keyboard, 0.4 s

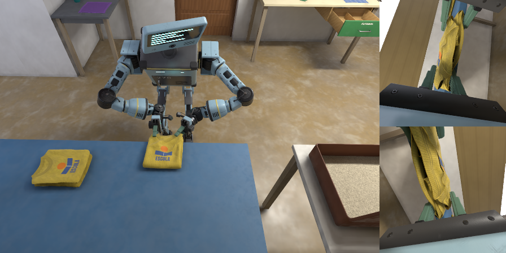R -192 989 770, 1 0 -100, -1 -100 0, 35. L -69 986 772, -55 0 -84, 0 100 0, 32. Base. Camera 1000, 0 76 65, 100 0 0

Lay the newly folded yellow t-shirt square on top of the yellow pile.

R> x6 L> x6
